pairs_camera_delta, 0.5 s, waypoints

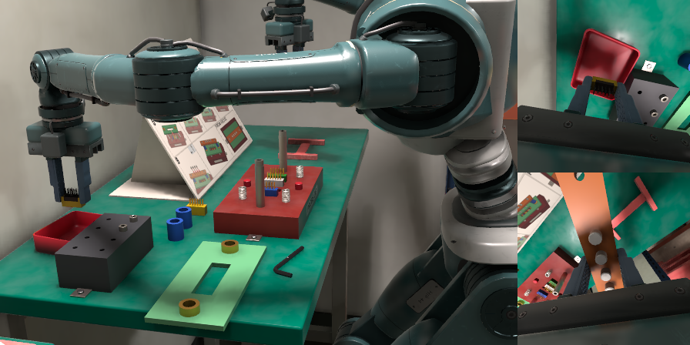R 71 -216 1417, 3 95 32, 68 -26 69, 40. L -310 37 1053, 3 95 31, 97 5 -24, 35. Base. Camera 456, -3 -95 -32

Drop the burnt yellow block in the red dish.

R: position x=+0 y=-1 z=+0 rotation rx=-0.1 ry=+0.0 rz=+0.0 grip=-10 | L: position x=+0 y=+21 z=+8 rotation rx=-0.2 ry=-0.2 rz=+0.4 grip=-35 | base forward=+0 left=+1 turn_left=-0.1
